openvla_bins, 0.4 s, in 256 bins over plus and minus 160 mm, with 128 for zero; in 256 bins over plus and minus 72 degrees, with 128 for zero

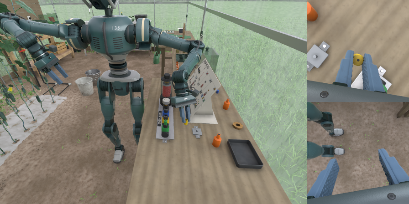R -463 -120 800, 44 72 53, 9 56 -83, 66. L 158 85 764, 17 97 17, -93 21 -29, 16. Base. Camera 648, -1 -83 -56

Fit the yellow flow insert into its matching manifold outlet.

128 128 128 128 128 128 152 93 103 164 128 168 154 18 128 128 128
